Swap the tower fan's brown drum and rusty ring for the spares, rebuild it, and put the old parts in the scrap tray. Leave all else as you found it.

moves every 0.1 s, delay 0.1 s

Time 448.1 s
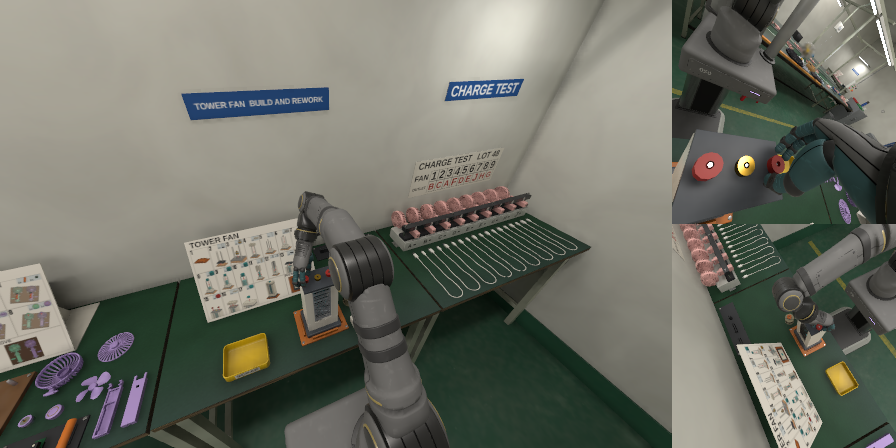C537 R475630360499600500472500404028t512519605i520560605m505559605e507568315

hold
Rt501503500i500499500m500498500
Rt501506500i500496500m500495500
hold
Rt500505500i500496500m501495500
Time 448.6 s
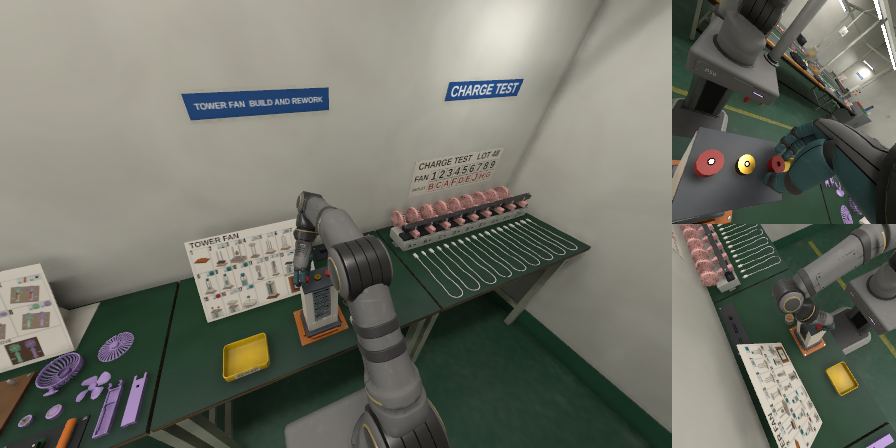C537 R475630360500600500472500404022t513522605i520557605m505556605e507568315

Rt500505500i500496500m501495500
Rt500499499i500496500m500495500
Ri500496501m500501500
Ri500498500
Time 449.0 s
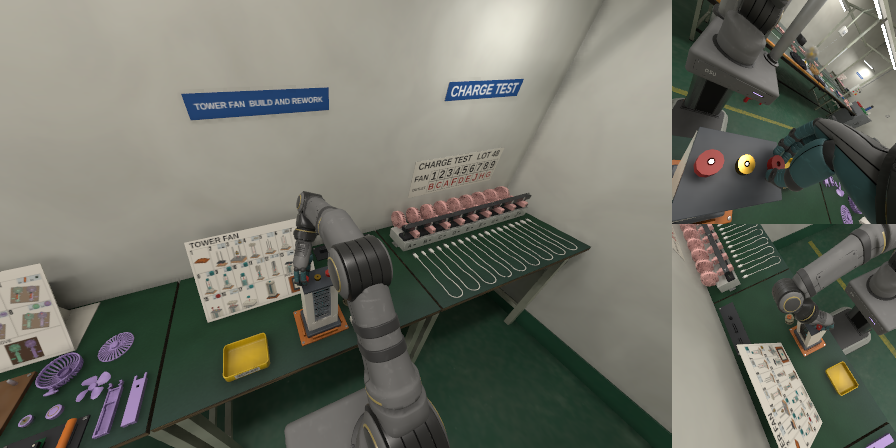C537 R475630360500600500472500404017t513523605i520553605m506553606e507568315

Rt500508499i499500500m500497499
Rt501512498i499497498m500493498
R500500500500501500500m500494498
R500500500500506500500m499494498
R501500500500513500500i499496499
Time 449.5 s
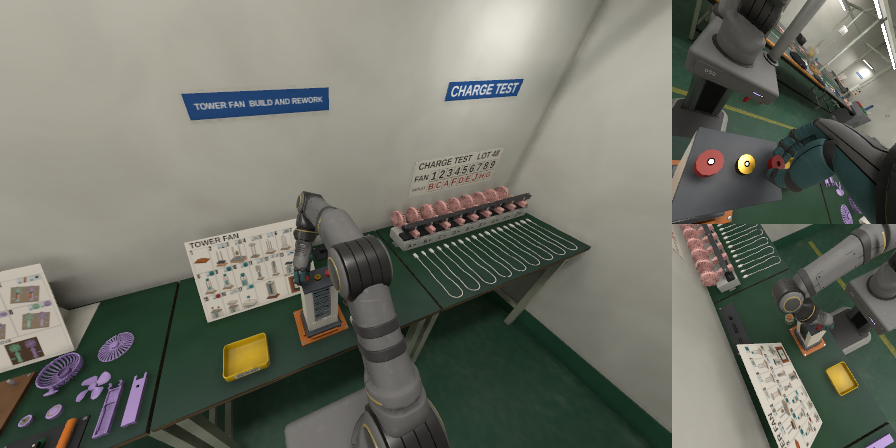C537 R475630360500600500471500404015t513525604i520553605m506552605e507568315

R501500500500530500500t501510497
R500500500500548500500m500495498
R500500500500561500500
R500499501500566500500t501511497m500494498
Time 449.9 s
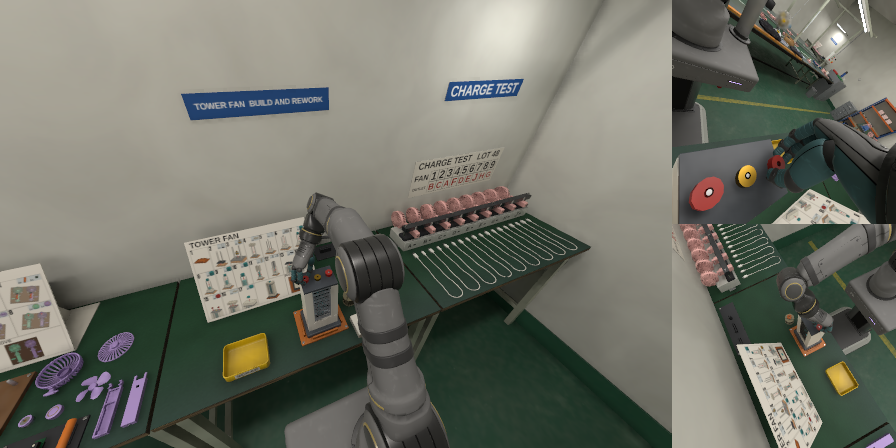C537 R475631360500600500437500423014t513525604i520553605m505552605e510565311

R500499501500567500500t501513496i499495498
R500500501500567500500t501514496m500493497
R500500501500567500500i499494498
R500500501500566500500
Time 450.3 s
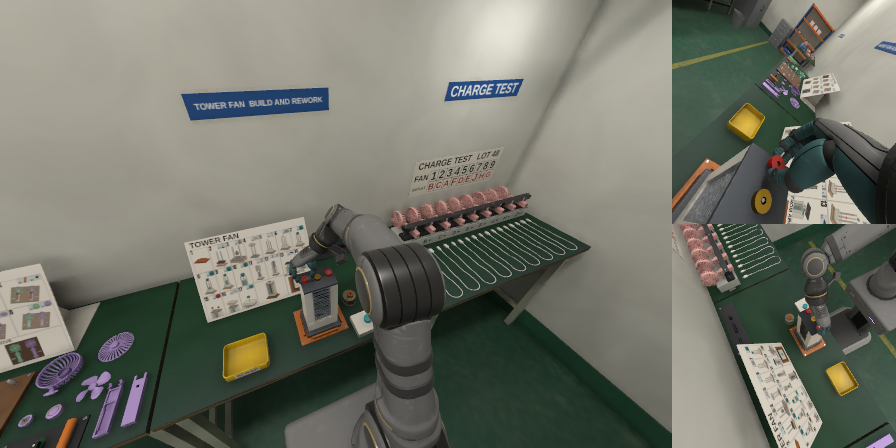C537 R475631360501600500400501503014t513525604i520552605m506551605e517554293

R500500501500562501500
R501500501500557500500
R501500501500552500500
R501500502501546500500
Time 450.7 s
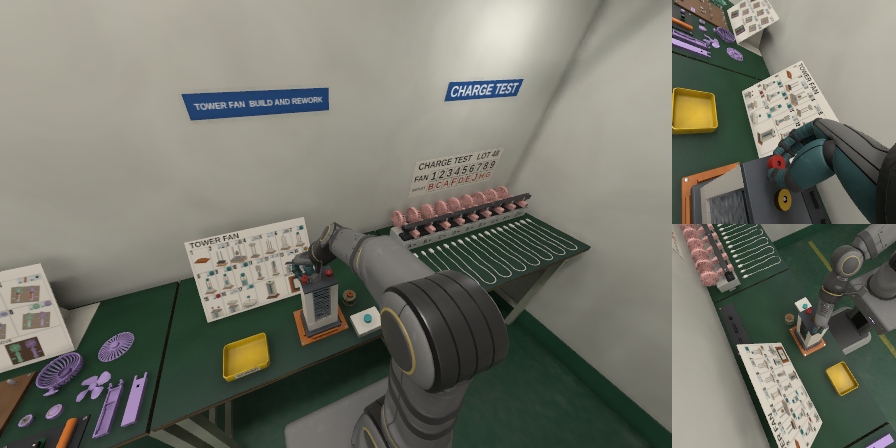C537 R475631360501600498426501568014t512526604i520553605m506552605e522551279

R500500502501541500500
R500500502501539500500
R500500501500540500500
R500500502500542500500
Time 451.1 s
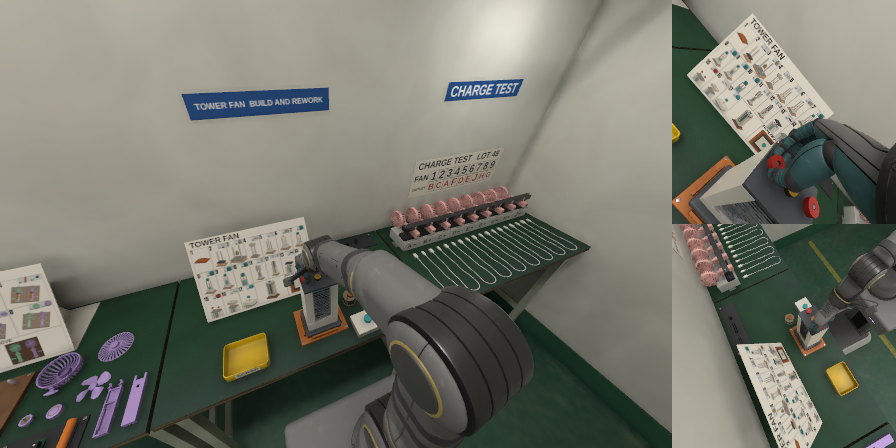C537 R475631360500600499467501594014t512526604i520553605m506552605e522551275

R501500502500545500500
R501500502501551499500
R501500502501559499500
R501499502501565499500
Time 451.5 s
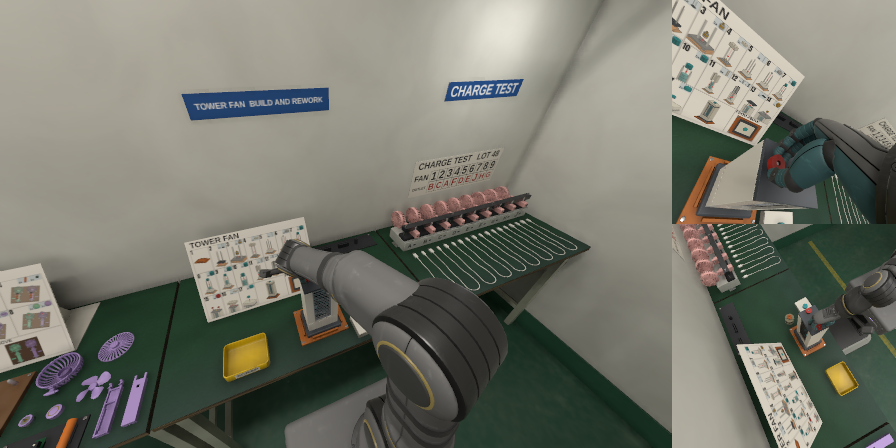C537 R475631360500600499515502599014t512526604i520553605m506552605e520551278

R502499502501568499500
R502500502500568499500
R501500501500568499500t502514496i500495499
R501500500499568499500
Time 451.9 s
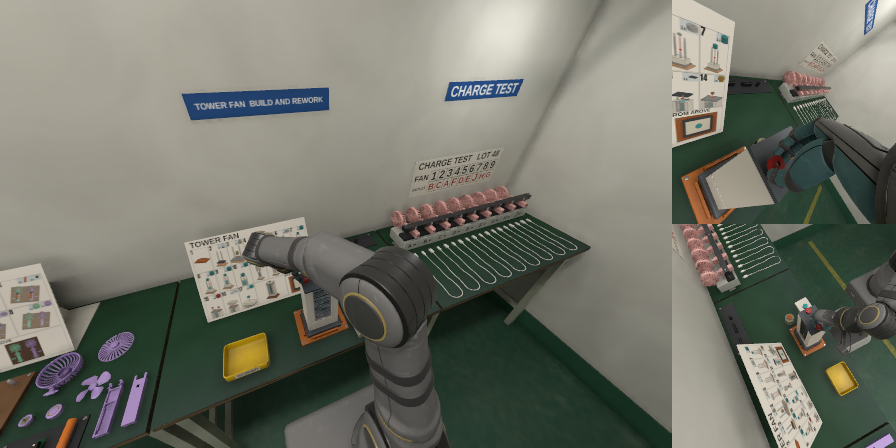C537 R475630361499600500581501558014t512525604i520552605m506552605e512555293

R502500500499567499500
R502500500499550499500
R501500500499528499500
hold
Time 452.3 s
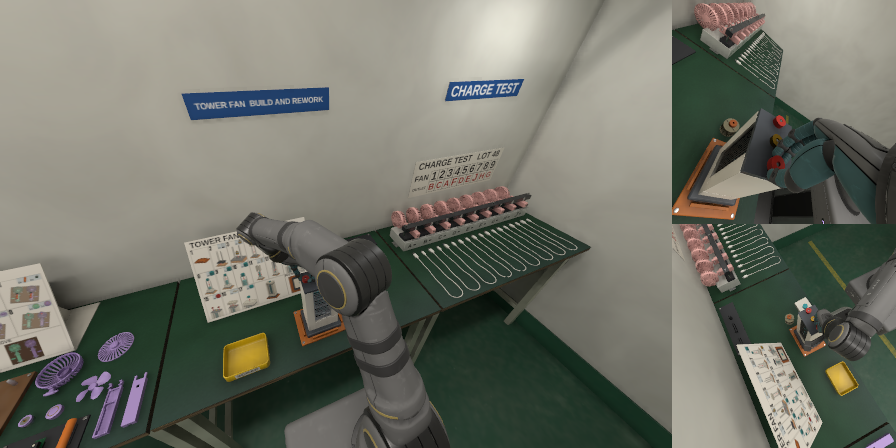C537 R475630361500600500599500489014t512525604i520552605m506552605e503564307

hold
hold
R502500500499498500500t502513497i499497499m499494498
R502500500499496500500t501505499i500499500m500497499
R502499500499494500500t500499500i500501500m500501500
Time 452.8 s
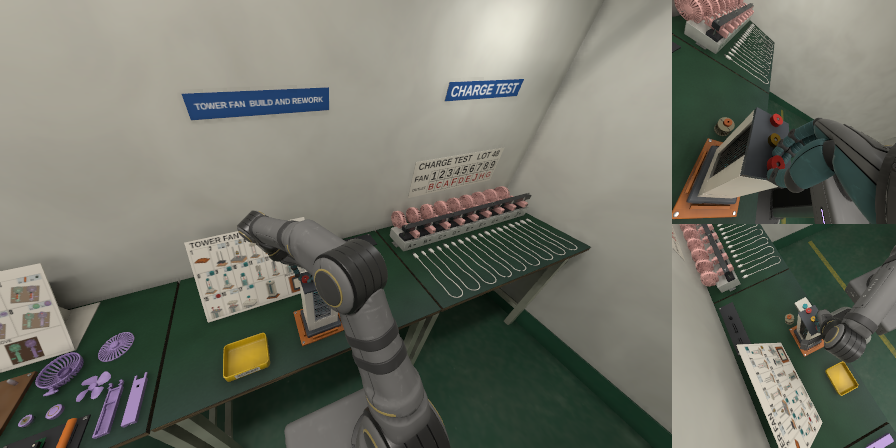C537 R475630361500600500599500488014t512525605i520552605m505552605e503564308

R501499500499489501500
R501498500499472501500t500499500i500502500m500502500
R501498500499453501500t500499500i500503500m500503500
R501498500500439500500t500497500i500505500m500506500
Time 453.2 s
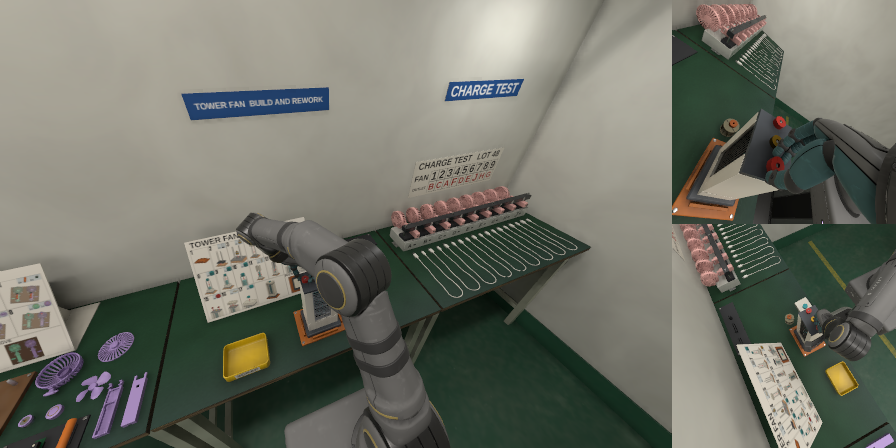C537 R475630361500600500600500509019t512522605i520553605m506553605e506561302

R500498500500434500500t500495499i500505500m500506500
R500499500500433500500
R500499500500432500500t500498500
R500500500500432500500t501500500
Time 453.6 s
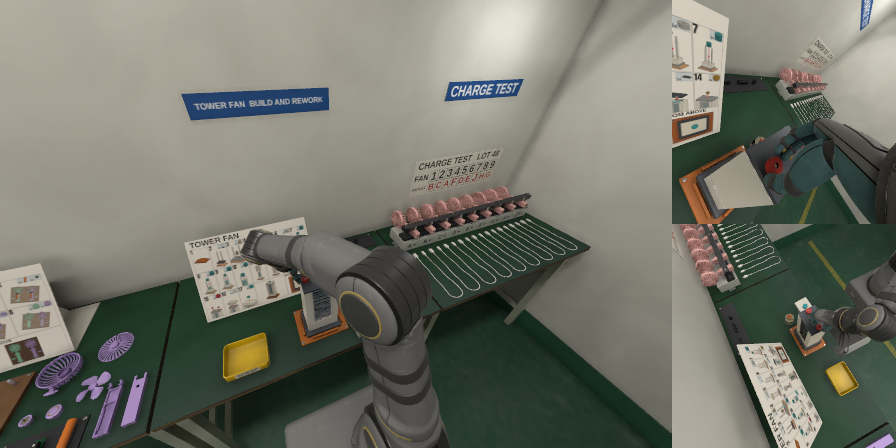C537 R475630361500600499564501577029t512518604i520559605m506560605e515553287

R500500499500434501500t501501500
R500499500500442501500
R501498501501451501500t500501500
R501498502501457501500
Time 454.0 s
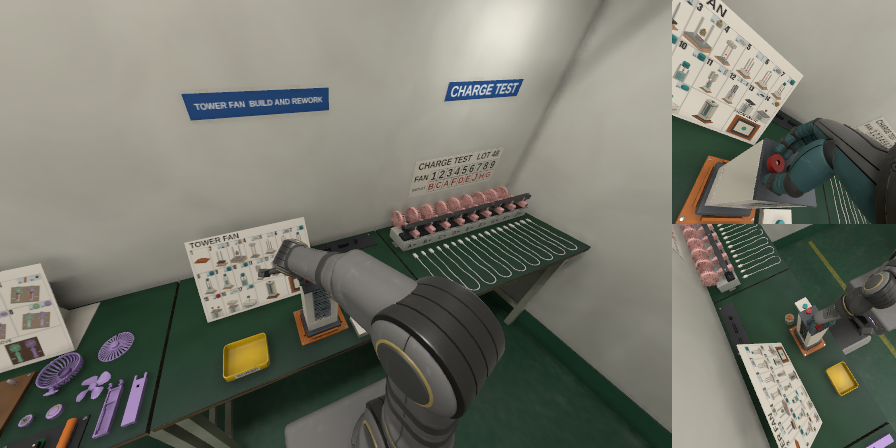C537 R475630360501600498500502600029t513518604i520559605m506560605e520551277

R501499502500459501500
R500499502500460501500
R500499502500460501500
R500499502500457501500
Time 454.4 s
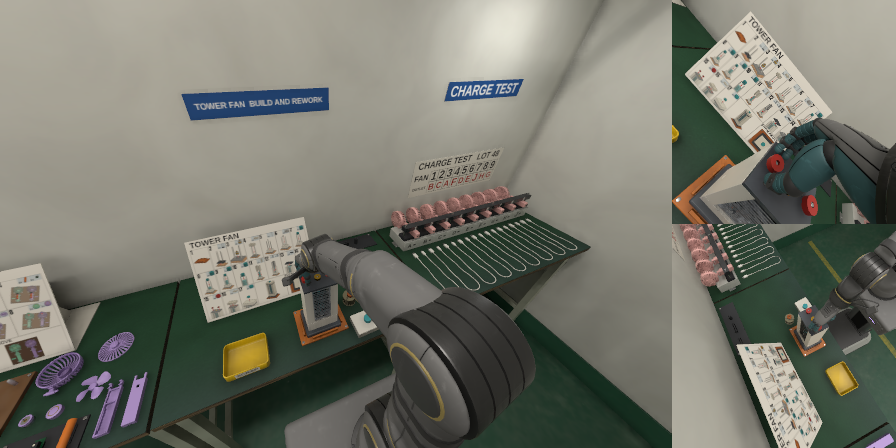C537 R475630360501600499452501588028t513519604i520559605m506560605e523551276

R499499501500450501500
R499499501501443501500
R499499501501437502500
R500499501500434502500
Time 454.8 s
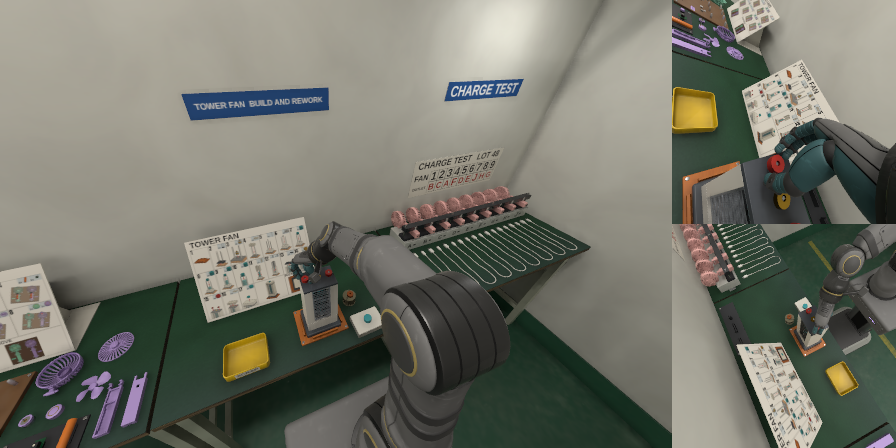C537 R475630360501600499408501540028t513519604i520559605m506560605e519552286

R500500501499432501500
R501501500499432501500
R501502499499432500500
R502502499499432500500
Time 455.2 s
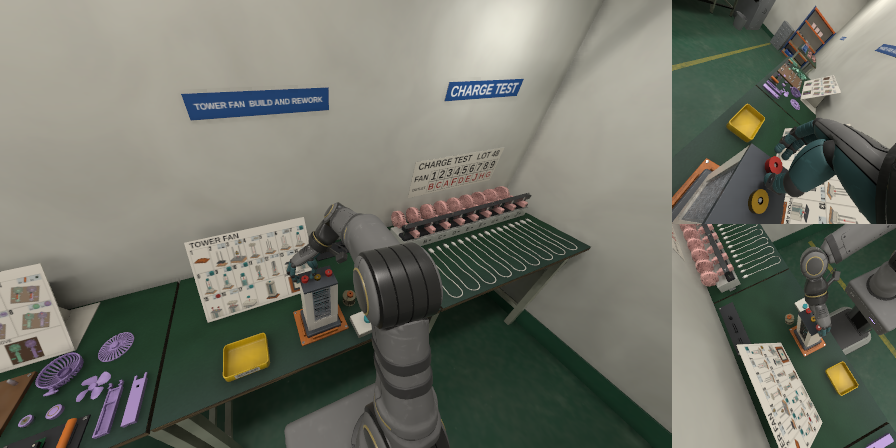C537 R475630360500600500408500461028t513519604i520559605m506560605e513559303

R501502500500432500500
R502502501499438500500
R501501501499458500500
hold
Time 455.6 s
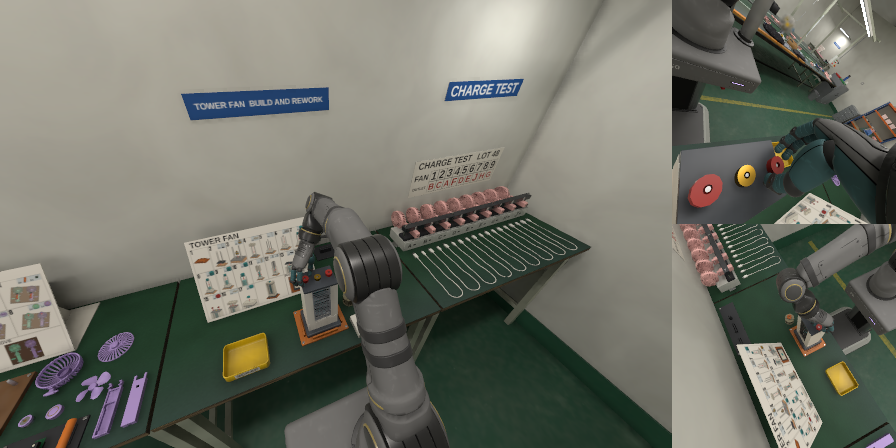C537 R475630360500600500455500411028t513519604i520559605m506560605e509566313

R500500500500494500500
hold
hold
R501500500t500503500i500497500m500496500
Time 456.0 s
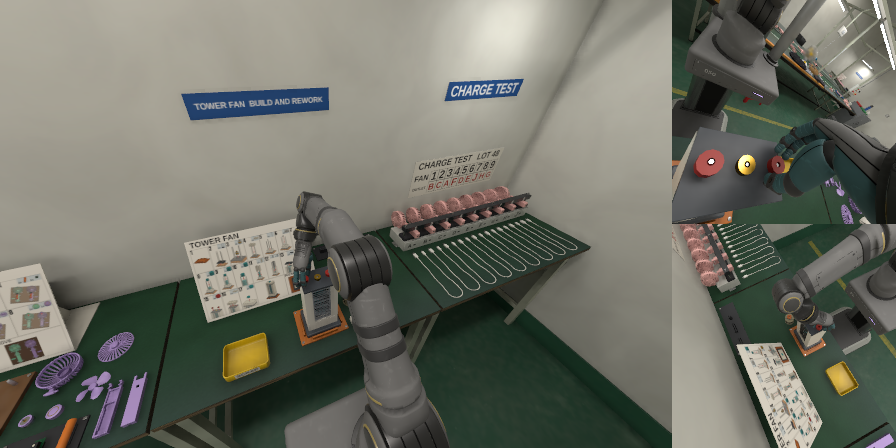C537 R475631360500600500472500404028t513519604i520559605m506560605e507569315

Rt500504500i500495500m500495500
Rt500504500m500495500
Rt500504500i499495500m500494500
Rt500504500i499495500m500494500
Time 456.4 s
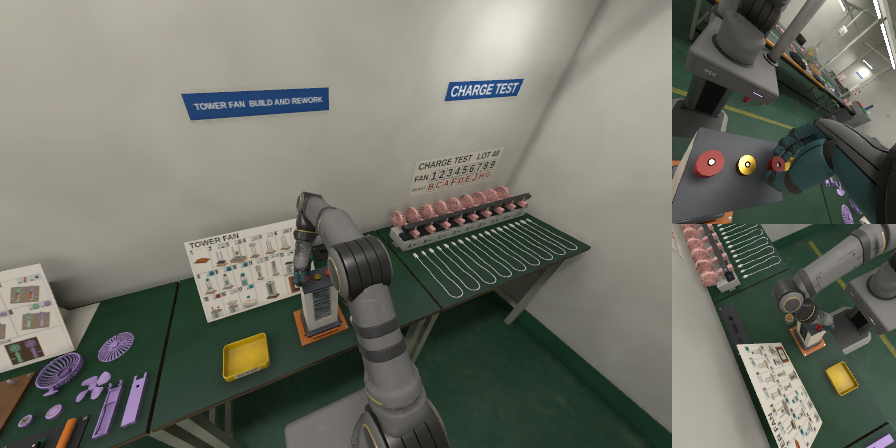C537 R475631360500600500472500404019t513523604i520554605m506554606e507568315

Rt500499500i500495500m500494500
Ri500495500m500500499
Rt500505499i500499499m500497498
Rt501512497i499498498m499495497
Rt501514497i499496498m499494498
R500499500500501500500t500510498i499496499
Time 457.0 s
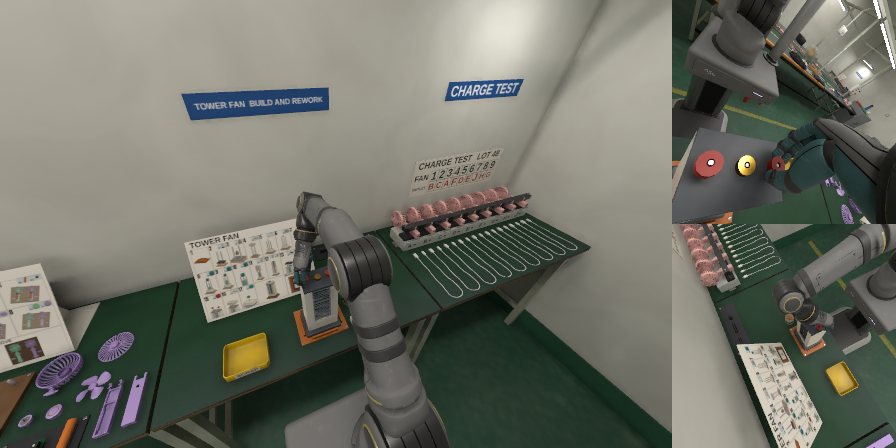C537 R475631360500600500472500404014t513525604i520551605m505552605e507568315

R500499500500506500500
R500499500500515500500
R500500500500534500500
R500500500500551500500
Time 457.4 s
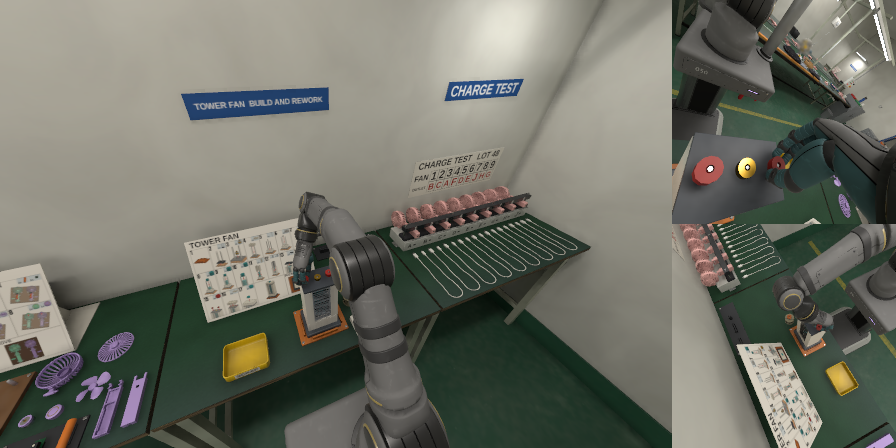C537 R475631360500600500462500408014t513524605i520551605m505552606e508568314

R500500501500562500500
R500499501500566500500
R500499501500567500500t501511497
R500499501500567500500t501512496i499495498m500493497
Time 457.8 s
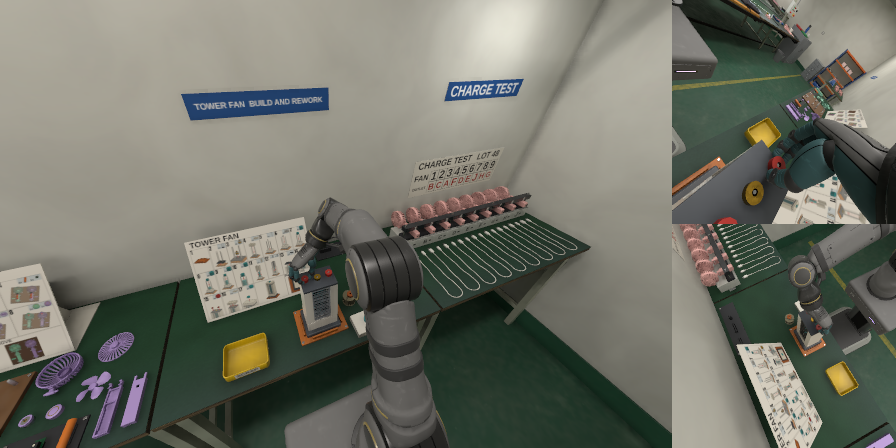C537 R475631360500600500406500466014t513524605i520551605m505552606e515557301

R500500502500567500500t501513496
R501500502500566500500
R501500502501562500500
R502500501501557500500
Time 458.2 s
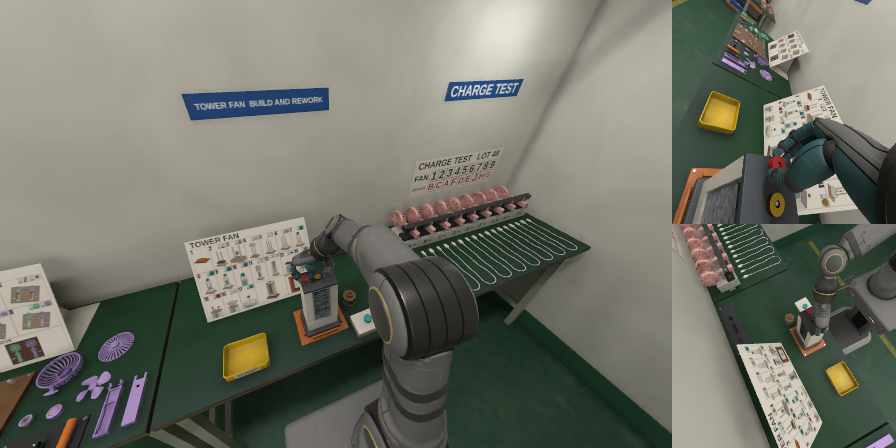C537 R475631360501600499406501535013t513525604i520551605m505552606e519553288

R502500501501551500500
R502499502500545500500
R501499502500540500500
R501500502500539500500
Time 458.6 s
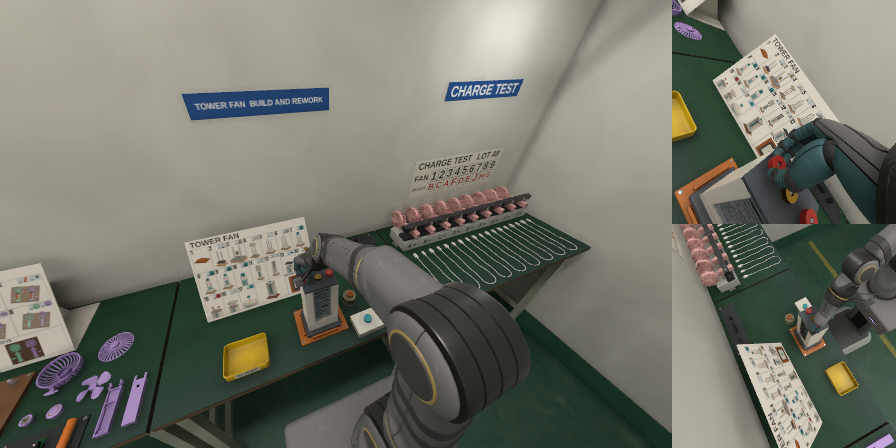C537 R475631360500600499448501585013t513526604i520551605m505552606e523551276

R501500502501540500500
R501500502501543500500t501510497
R501500502501546499500t501512497i499494498m500492497
R502499502500553499500
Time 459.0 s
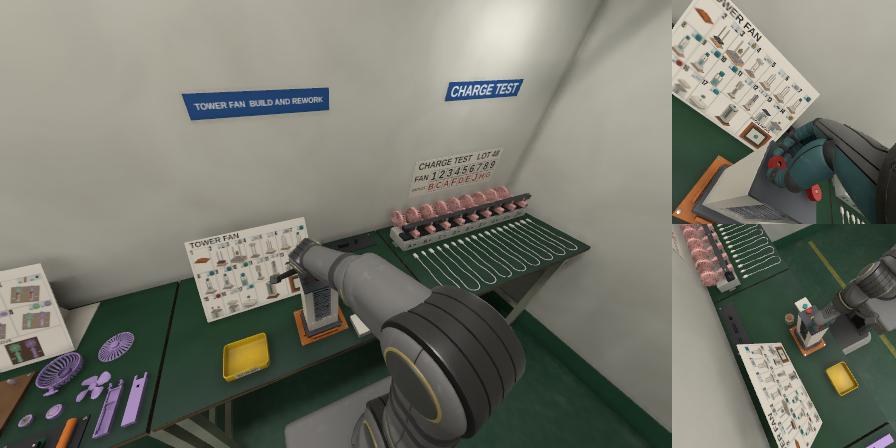C537 R475631360500600499487501599013t513525604i520551605m505552606e521551276

R502499502501561499500
R502499502501566500500
R502500502501568499500
R502500501500567500500
